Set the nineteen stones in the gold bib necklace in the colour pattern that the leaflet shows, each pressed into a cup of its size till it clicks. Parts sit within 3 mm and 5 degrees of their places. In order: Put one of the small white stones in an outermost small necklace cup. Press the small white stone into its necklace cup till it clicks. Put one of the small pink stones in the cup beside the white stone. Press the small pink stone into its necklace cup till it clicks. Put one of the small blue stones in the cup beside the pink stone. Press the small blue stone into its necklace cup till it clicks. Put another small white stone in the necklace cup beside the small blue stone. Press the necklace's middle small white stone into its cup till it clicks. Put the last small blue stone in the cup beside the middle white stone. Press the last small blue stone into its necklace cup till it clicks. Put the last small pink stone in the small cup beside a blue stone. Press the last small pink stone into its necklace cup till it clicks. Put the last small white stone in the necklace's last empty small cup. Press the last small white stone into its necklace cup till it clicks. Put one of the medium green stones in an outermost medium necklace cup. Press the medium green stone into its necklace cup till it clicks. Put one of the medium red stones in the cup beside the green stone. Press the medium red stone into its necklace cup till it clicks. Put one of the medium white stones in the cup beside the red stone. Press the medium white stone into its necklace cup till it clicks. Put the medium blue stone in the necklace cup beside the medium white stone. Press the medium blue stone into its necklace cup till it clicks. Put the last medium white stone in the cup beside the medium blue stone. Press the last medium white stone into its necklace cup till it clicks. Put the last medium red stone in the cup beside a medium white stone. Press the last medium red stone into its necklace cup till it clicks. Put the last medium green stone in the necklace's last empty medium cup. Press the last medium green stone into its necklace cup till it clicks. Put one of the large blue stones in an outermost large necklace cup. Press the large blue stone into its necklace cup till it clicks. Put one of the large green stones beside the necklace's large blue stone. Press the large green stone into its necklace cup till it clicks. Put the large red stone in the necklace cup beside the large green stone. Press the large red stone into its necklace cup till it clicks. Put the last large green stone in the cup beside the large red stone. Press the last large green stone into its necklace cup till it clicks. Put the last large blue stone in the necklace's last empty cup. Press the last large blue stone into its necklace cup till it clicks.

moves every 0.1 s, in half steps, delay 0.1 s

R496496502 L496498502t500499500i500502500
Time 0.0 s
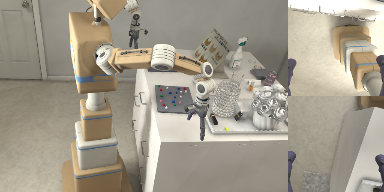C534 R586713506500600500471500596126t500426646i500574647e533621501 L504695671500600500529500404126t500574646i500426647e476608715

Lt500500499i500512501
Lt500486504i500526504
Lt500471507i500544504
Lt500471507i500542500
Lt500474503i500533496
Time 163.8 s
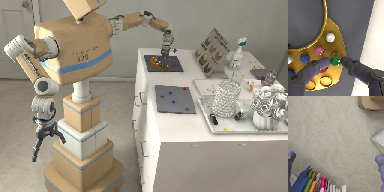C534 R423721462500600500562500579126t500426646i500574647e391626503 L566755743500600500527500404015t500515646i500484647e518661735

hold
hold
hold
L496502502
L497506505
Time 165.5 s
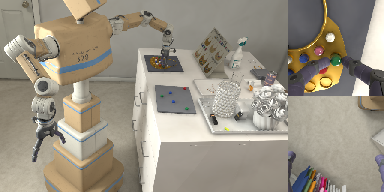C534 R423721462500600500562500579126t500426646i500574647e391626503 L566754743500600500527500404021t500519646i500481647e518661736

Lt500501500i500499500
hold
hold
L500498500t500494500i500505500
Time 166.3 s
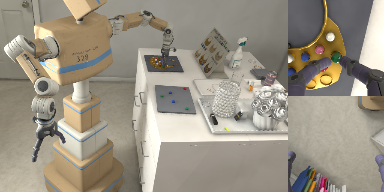C534 R423721462500600500562500579126t500426646i500574647e391626503 L566755743500600500527500404008t500511646i500487647e518661736

L496512499t500494500i500505500
L496514499t500497500i500506500
L496514502t500498499i500504498
Lt500498498i500506497
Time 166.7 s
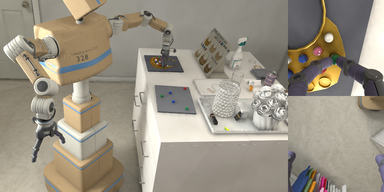C534 R423721461500600500562500579126t500426646i500574647e391626503 L566756742501600500528500404004t500508646i500488647e519661735

L496512502t500497498
Lt500497499i500506498
hold
L495506504t500498500i500505499
L495488504t500499500i500502500
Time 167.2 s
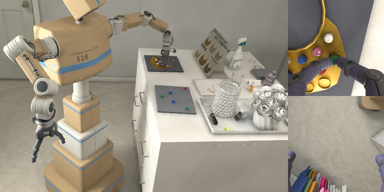C534 R423721461500600500562500579126t500426646i500574647e391626503 L566756742501600500528500404004t500508645i500487646e519661735

L496470499t500501500i500499500
L500468476t500503500i500496500
L501476448t500514500i500489500
L503486420500504500500t500513501i500491501
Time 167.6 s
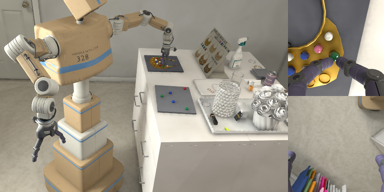C534 R423721462500600500562500579126t500426646i500574647e391626504 L567752739500600500527500404007t500510645i500486646e517660736

L505490400t500511501
L505494395499506502500
L505496395499508502500
L505496395500508500500i500499500
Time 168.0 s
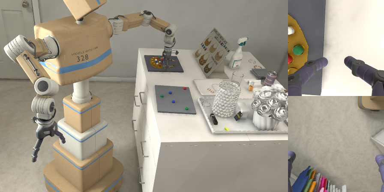C534 R423721461500600500562500579126t500426646i500574647e391626503 L569751716500600500523500403027t500522646i500479647e522661732

L504496397500508500500
L503498396497508501500
L504498394497510501500
L504496397500510500500
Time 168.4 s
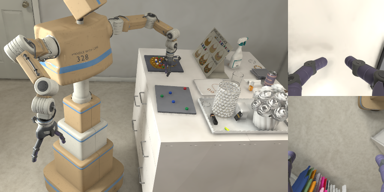C534 R423721461500600500562500579126t500426646i500574647e391626504 L570751693500600500517500401028t500523646i500478647e530662723

L504496397500508500500e544500431
L507498394498510499500e540496426
L507498396498510499500e536490421
L504500397500508500500e537490409
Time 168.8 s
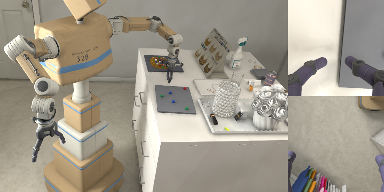C534 R423721461500600500562500579126t500426646i500574647e391626504 L572751674500600500511500401028t500523646i500478647e539661707

L504500401500508500500e530494409
L504506416500506500500e519502419
L503510435498504499500
L500506464
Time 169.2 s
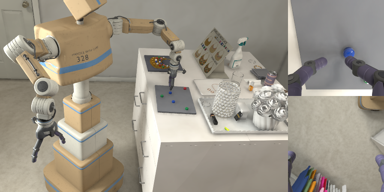C534 R423721461500600500562500579126t500426646i500574647e391626504 L574752654500600501506501400028t500523646i500478647e544661691

hold
hold
hold
L499498502500502500500
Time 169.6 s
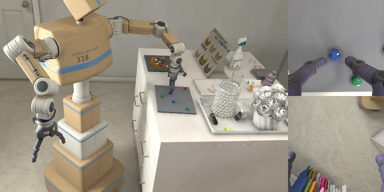C534 R423721461500600500562500579126t500426646i500574647e391626504 L574753651500600500505500400028t500523646i500478647e544661690

hold
L498504503500500500500
L498516506
L499522504
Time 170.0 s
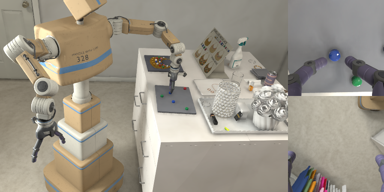C534 R423721461500600500562500579126t500426646i500574647e391626504 L574755651500600500505500400028t500523646i500478647e544662690

L498522503
L498514503
L499506502
hold
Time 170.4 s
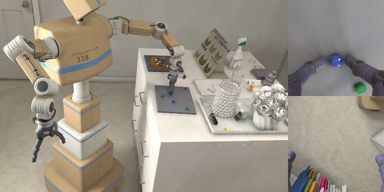C534 R423721461500600500562500579126t500426646i500574647e391626504 L574758651500600500505500400028t500523646i500478647e544664689

hold
hold
Lt500495500i500505500
hold
Lt500495500
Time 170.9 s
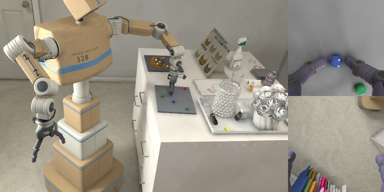C534 R423721461500600500562500579126t500426646i500574647e391626504 L574758651500600500505500400025t500521646i500479647e544664689

Lt500496500i500505500
Lt500498499i500503499
hold
L497490505t500497499i500503499
L496472507
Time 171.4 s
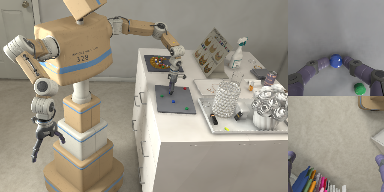C534 R423721461500600500562500579126t500426646i500574647e391626504 L574758651500600500505500400019t500518646i500482646e544664689

L494462520500498500500
L489464541500496500500
L484474566500492500500
L480482590500488500500
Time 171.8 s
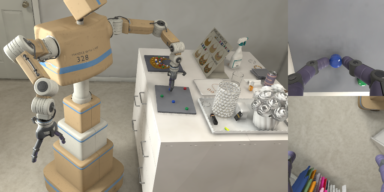C534 R423721461500600500562500579126t500426646i500574647e391626504 L572751659501600500508500400019t500517646i500482647e542661699

L477490603499484502500
L476496607499482502500
L476498607502482501500
L475498606502482501500
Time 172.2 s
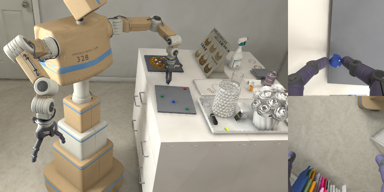C534 R423721462500600500562500579126t500426646i500574647e391626504 L568750679500600499519499402019t500517646i500482647e534660718

L476496604500482500500
L477498605500480500500
L477498605502480501500
L476498607502480501500
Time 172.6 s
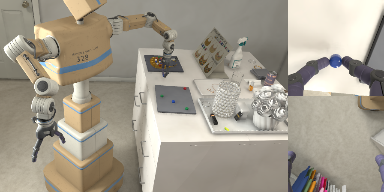C534 R423721462500600500562500579126t500426646i500574647e391626504 L563750701500600500532500405019t500517646i500482647e522661732

L475496606500482500500
L476498604500482500500
L475498606502482501500
L475498606503484499500
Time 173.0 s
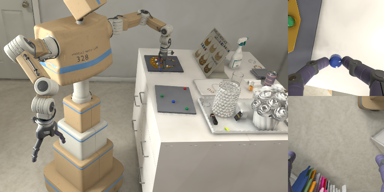C534 R423721462500600500562500579126t500426646i500574647e391626504 L558750723500600499545500411019t500517646i500482647e511660741

L477496605501484498500e466486523
L477496605501486498500
L476496607500486500500
L476496604500488500500
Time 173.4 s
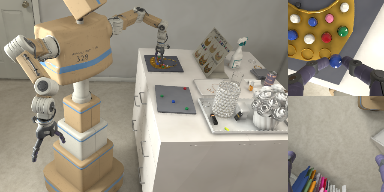C534 R423721462500600500562500579126t500426646i500574647e391626503 L553750749500600499556500417019t500517646i500482647e505658744

L476498604503490499500
L476500604503490499500
L478502596501492498500
L481506579501494498500
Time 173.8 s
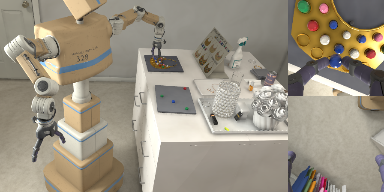C534 R423721462500600500562500579126t500426646i500574647e391626503 L548751770500600499561499421019t500517646i500482647e507658743

L485512558
L492520538
L495518521
hold
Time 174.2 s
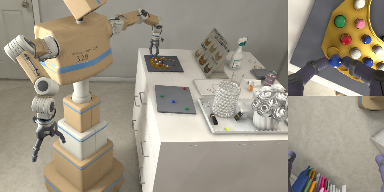C534 R423721462500600500562500579126t500426646i500574647e391626503 L546755779500600499562500422019t500517646i500482647e511661740

L497500501
hold
hold
L500502500
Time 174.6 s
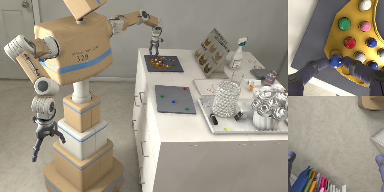C534 R423721462500600500562500579126t500426646i500574647e391626503 L546755780500600500563500422019t500517646i500482647e511661741

L500506500
L500508500
L498508499
hold
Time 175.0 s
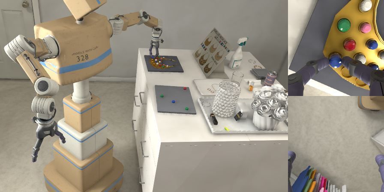C534 R423721462500600500562500579126t500426646i500574647e391626503 L547757780500600500562500422019t500517646i500482647e512662740

hold
hold
L497496501t500499500
L497494501i500501500e498494499
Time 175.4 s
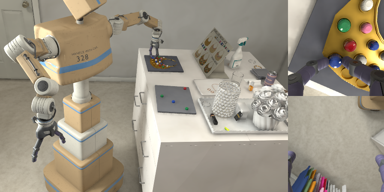C534 R423721462500600500562500579126t500426646i500574647e391626503 L547757780500600500562500422019t500517646i500482647e512662740

L497482501t500501500i500499500e497488501
L497472501t500503500i500497500e498484503
L497478498i500497500
L497490498
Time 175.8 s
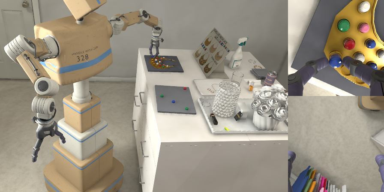C534 R423721462500600500562500579126t500426646i500574647e391626503 L547754780500600500563500422024t500520646i500480647e511659741

Lt500502500i500499500
hold
hold
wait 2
L496498502
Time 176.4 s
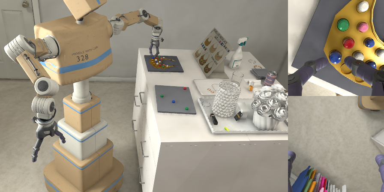C534 R423721462500600500562500579126t500426646i500574647e391626503 L547754780500600500562500422026t500522646i500479647e511659741

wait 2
L498496499
hold
Lt500494500i500506500
L497498498
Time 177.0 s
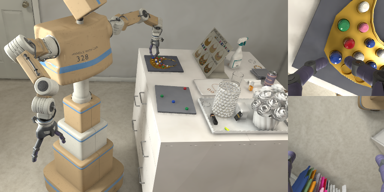C534 R423721462500600500562500579126t500426646i500574647e391626503 L547754780500600500563500422026t500522646i500479647e511660741

Lt500494500
L497500498t500498499i500502499
L496504499t500496498i500506498
L496510499t500499500i500501500
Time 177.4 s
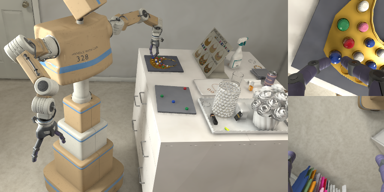C534 R423721462500600500562500579126t500426646i500574647e391626503 L547754779500600500563500422014t500515646i500484646e511660741

L498514499t500497499i500505499
L498514499
L499512497
Li500502500
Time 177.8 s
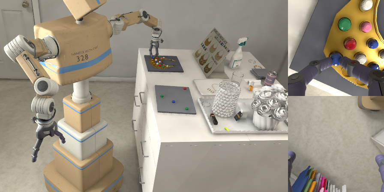C534 R423721461500600500562500579126t500426646i500574647e391626503 L546756780500600500563500422010t500513645i500487645e512661740

hold
hold
L500488500t500499500i500501500
L499468494t500501500
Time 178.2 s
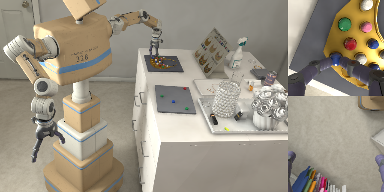C534 R423721462500600500562500579126t500426646i500574647e391627503 L547755779500600500563500422009t500512645i500487645e511660740

L499468473t500503500i500498500
L501476445500502500500t500509501i500492501
L503484417500504500500t500508501
L505488400499506502500t500506501i500493501
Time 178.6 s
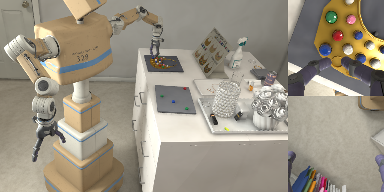C534 R423721462500600500562500579126t500426646i500574647e391626503 L548751769500600501562500421021t500519645i500482646e505654744

L505492392499508502500
L507496394498508499500t500502500
L506498391498508499500t500501500
L505498392497510501500
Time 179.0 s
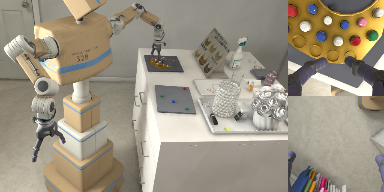C534 R423721462500600500562500579126t500426646i500574647e391626503 L550751743500600501556501417027t500523646i500478646e503653745

L505498392499514502500
L506498391499514502500
L506498391497516501500
L507498394497518501500
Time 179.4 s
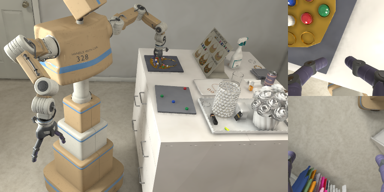C534 R423721462500600500562500579126t500426646i500574647e391626503 L552751723500600501548500412028t500523646i500478646e509655742

L505498395499518502500
L505498395500520500500
L505498392500522500500
L505496392498522499500
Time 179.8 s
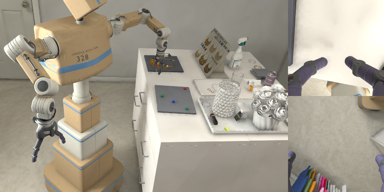C534 R423721462500600500562500579126t500426646i500574647e391626503 L554751697500600500532500405028t500523646i500478646e519659735

L506496391497524501500
L505498395499522502500
L505498392500522500500e561516420
L505498392500522500500e556508413
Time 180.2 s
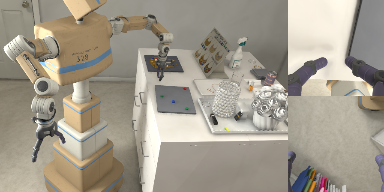C534 R423721461500600500562500579126t500426646i500574647e391626504 L555751677500600500518500402028t500523646i500478646e531664721

L507496394500522500500e553494408
L505500395500522500500e547486401
L507498396498520499500e540478397
L505500395498518499500e534476393
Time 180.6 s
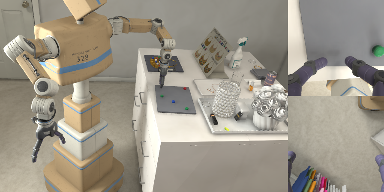C534 R423721461500600500562500579126t500426646i500574647e391626503 L557751655500600500502500400028t500523646i500478646e541662701

L504506411498514499500e522488406
L504510433500510500500
L500506464498506499500
L498502489
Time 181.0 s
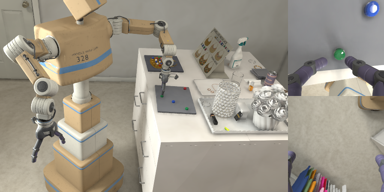C534 R423721461500600500562500579126t500426646i500574647e391626504 L558753640500600501494500400028t500523646i500478646e544660686

hold
L499498504500500500500
hold
hold
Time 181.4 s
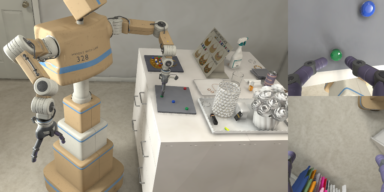C534 R423721461500600500562500579126t500426646i500574647e391626504 L558753640500600500494500400028t500523646i500478646e544661686

hold
hold
hold
L498498503
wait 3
L499508502
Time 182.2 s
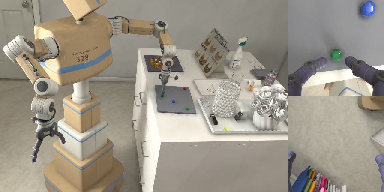C534 R423721461500600500562500579126t500426646i500574647e391626504 L558753640500600500494500400028t500523646i500478646e544661686

L500520500
L500524500
L499520502
hold
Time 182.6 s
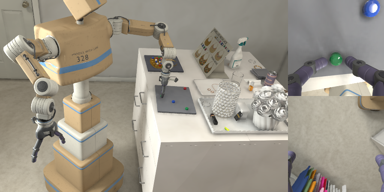C534 R423721461500600500562500579126t500426646i500574647e391626504 L559758639500600500494500400028t500522646i500478646e544663685

hold
hold
L499498502t500496500i500504500
hold
Lt500496500i500504500
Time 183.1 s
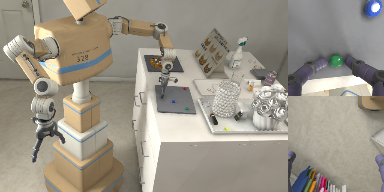C534 R423721461500600500562500579126t500426646i500574647e391626504 L559758639500600500494500400022t500519646i500481646e544663685

Lt500496500i500505500
Lt500499500i500502500
Li500502499
L498496503t500498499i500503499
L498482506
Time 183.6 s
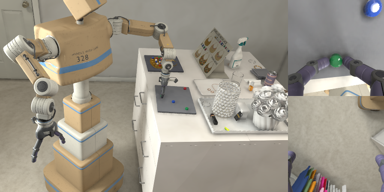C534 R423721461500600500562500579126t500426646i500574647e391626504 L559758639500600500494500400019t500518646i500482646e544663685

L498466511
L496464531500496500500
L492470555500492500500t500498500
L491480581500488500500
